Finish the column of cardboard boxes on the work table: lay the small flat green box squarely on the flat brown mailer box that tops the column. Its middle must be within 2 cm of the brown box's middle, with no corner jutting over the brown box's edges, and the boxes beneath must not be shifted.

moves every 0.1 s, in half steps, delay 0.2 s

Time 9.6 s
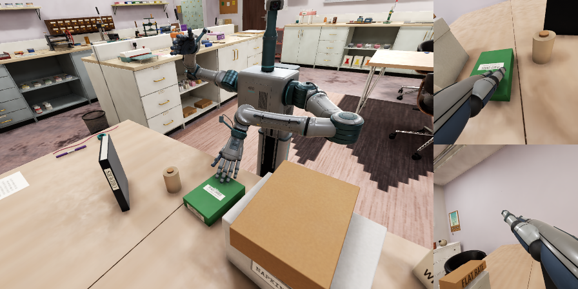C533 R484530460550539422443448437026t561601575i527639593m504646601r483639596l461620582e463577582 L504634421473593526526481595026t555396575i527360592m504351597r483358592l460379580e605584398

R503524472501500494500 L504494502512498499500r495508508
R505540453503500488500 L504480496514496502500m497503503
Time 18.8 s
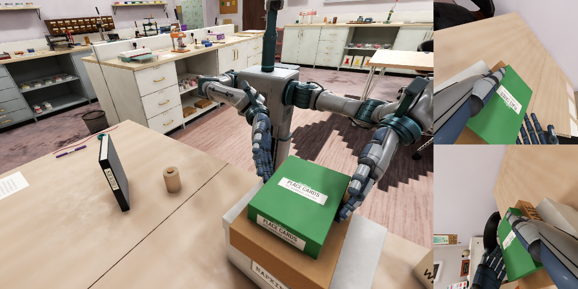C533 R542559346566480428448556436024t556604574i527640592m504646602r482637598l460621580e490569474 L554564328410531531509443582022t555396575i527360592m505357604r484365599l460379581e631577405

R491498511m500503497r500500501 L509500491m499500500r499495495
R494500505m501504496r501506495 Lm500495496r498494494
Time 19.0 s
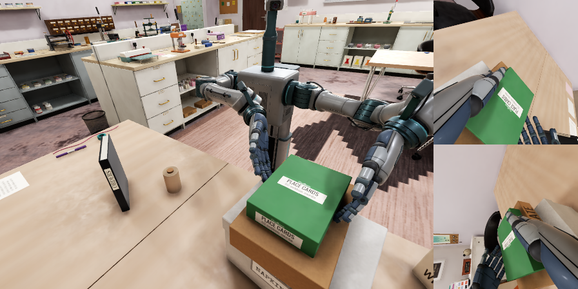C533 R541559347567479429449556435024t556604574i527640592m503645602r481633601l460621580e488570475 L555564327410530532510443581021t555396575i527360592m505361608r484365600l460379581e630577404

Rm501504495r502507493 Lm500492492r499495495
Lm500493493
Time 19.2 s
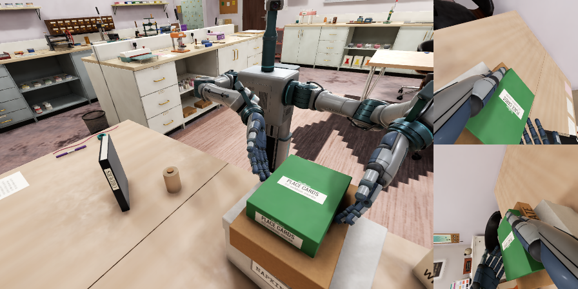C533 R540559348567478429449556435024t556604574i527640592m503646601r481634600l460621580e487570475 L555564327410529533511443581021t555396574i527360592m504361608r483362597l460379581e629577404

R498496500r501503496 L502498500
R495488507 L506488501m500497496r500499499
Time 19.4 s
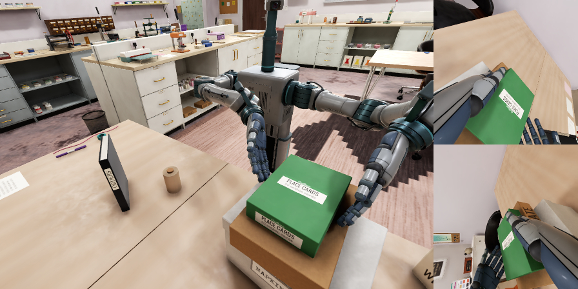C533 R540559348567478429450556434026t556604574i527640592m504649597r482640594l460621580e487570475 L555564327410529533511443581024t555396574i527360592m504354602r483359593l460379581e629577404

R492476515 L510476503m500497496
R489464529 L513464511m500497496
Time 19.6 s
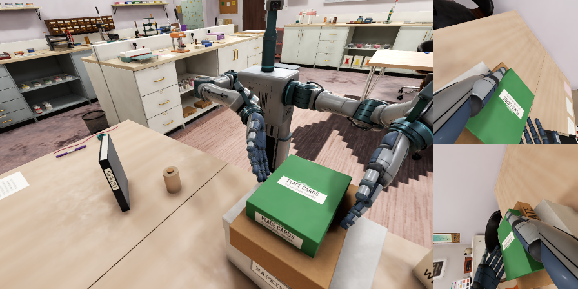C533 R540559348567478429450556434026t556604574i527640592m504649597r483641593l460621580e486570475 L556564327410529533511443581025t555396574i527360592m504353600r483359593l460379581e629577404

R486454542 L518452520
R482440554 L525442529
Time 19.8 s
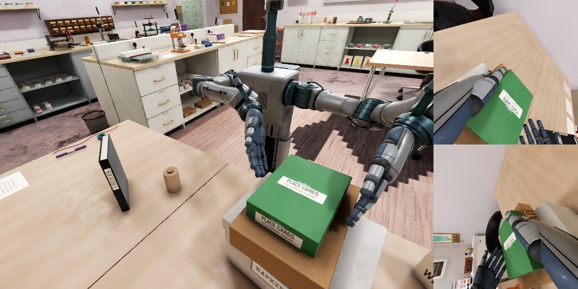C533 R539556350567478429450556434026t556604574i527640592m504649597r483641593l460621580e485569477 L557561327410529533511443581026t555396574i527360592m504351598r483358592l460379581e629576404

R483436562 L528436535r500501500
R484438560 L526438535e504488504
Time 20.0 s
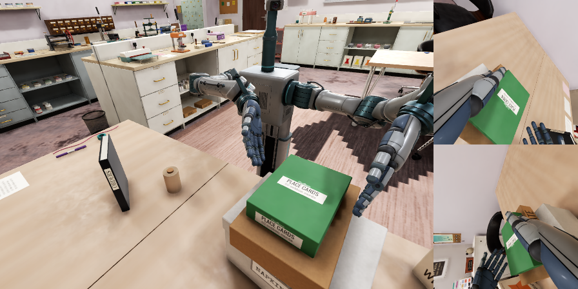C533 R537551355567478429450556435026t556604574i527640592m504649597r483641593l460621580e482566479 L559555329410529533511443581026t555396574i527360592m504349596r483358592l460379581e630574405

R485448552 L522448532
R488460539 L515462525500502500500
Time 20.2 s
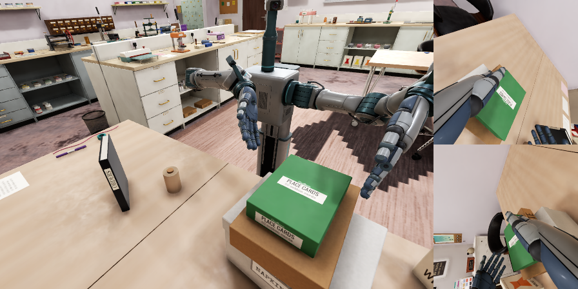C533 R535542363567478429449556435026t556604574i527640592m504649597r483641593l460621580e475560486 L563547334410529532511443581026t555396574i527360592m504349596r483359593l460379581e631572406

R493474527 L512472517r500500501
R497486512 L507486509
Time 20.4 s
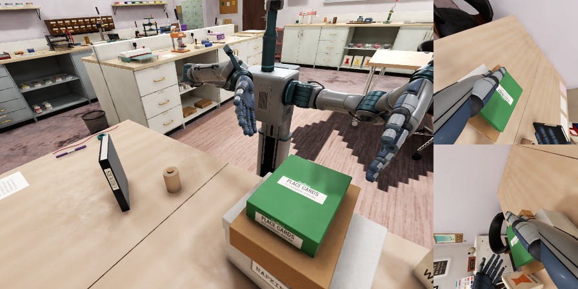C533 R533537368567478429449556435026t556604574i527640592m504649597r483641593l460621580e473557490 L565542337410529533511443581026t555396574i527360592m504349596r483359592l460379581e632571406

Lr500499500
hold
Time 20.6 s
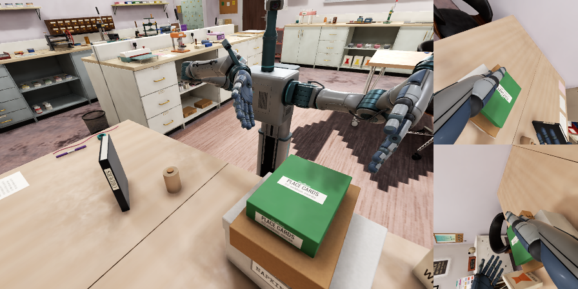C533 R533536370567478429450556434026t556604574i527640592m504649597r483641593l460621580e472556491 L566540339410529533511443581026t555396574i527360592m504349596r483359593l460379581e632571406

hold
R500500500
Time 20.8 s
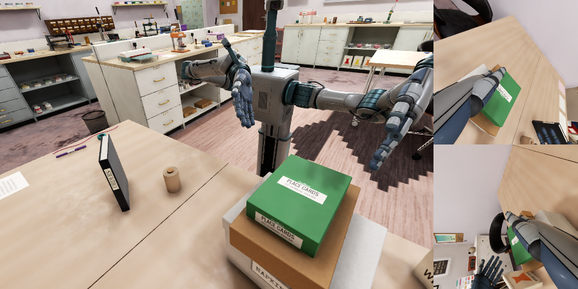C533 R533535370567478429450556434026t556604574i527640592m504649597r483641593l460621580e472556491 L566540339410529533511443581026t555396574i527360592m504349596r483358593l460379581e632570406

Lr500500499
hold
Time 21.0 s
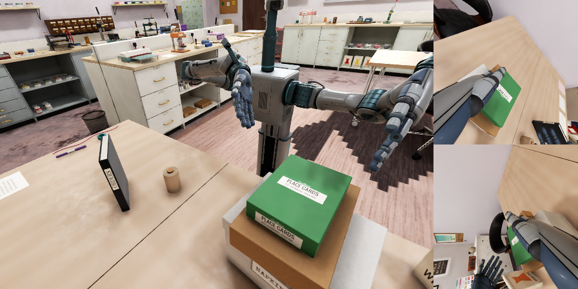C533 R533536370567478429450556434026t556604574i527640592m504649597r483641593l460621580e472556491 L566541339410529533511443581026t555396574i527360592m504349596r483358592l460379581e632570406

hold
hold
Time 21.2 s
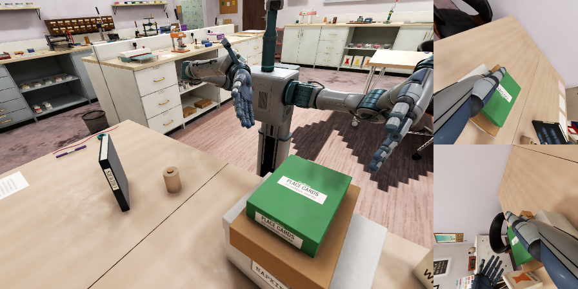C533 R533535370567478429450556434026t556604574i527640592m504649597r483641593l460621580e472556491 L566540339410529533511443581026t555396574i527360592m504349596r483358592l460379581e632570406

hold
hold
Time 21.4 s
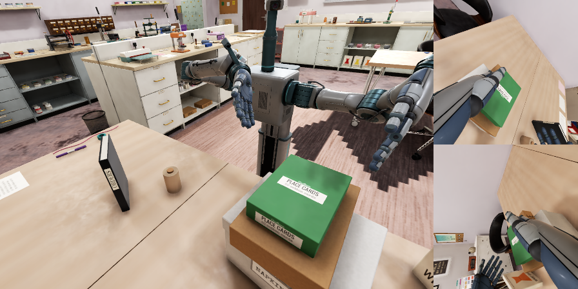C533 R533536370567478429450556434026t556604574i527640592m504649597r483641593l460621580e472556491 L566541339410529533511443581026t555396574i527360592m504349596r483358592l460379581e632570406

hold
hold
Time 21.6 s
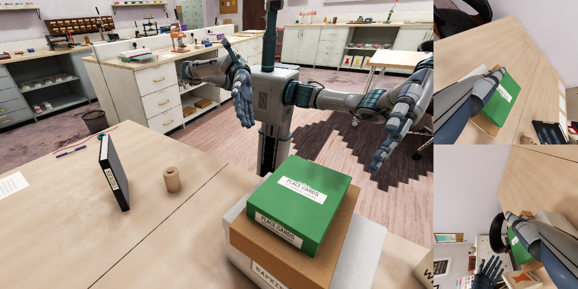C533 R533536370567478429450556434026t556604574i527640592m504649597r483641593l460621580e472556491 L566541339410529533511443581026t555396574i527360592m504349596r483358592l460379581e632570406

done
